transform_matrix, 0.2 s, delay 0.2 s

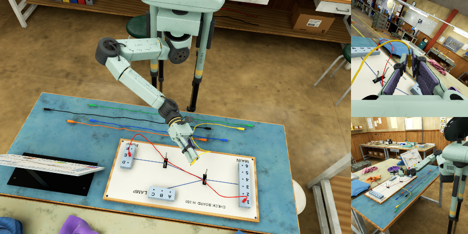R 797 148 978, 84 54 -1, 47 -73 49, 11. Base. Camera 1247 90 1860, -58 -3 -82, -14 99 5
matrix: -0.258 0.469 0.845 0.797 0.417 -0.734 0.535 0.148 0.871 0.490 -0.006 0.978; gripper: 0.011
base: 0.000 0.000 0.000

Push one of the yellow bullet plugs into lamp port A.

matrix: 0.043 0.115 0.992 0.861 0.279 -0.955 0.098 0.111 0.959 0.272 -0.073 0.954; gripper: 0.000
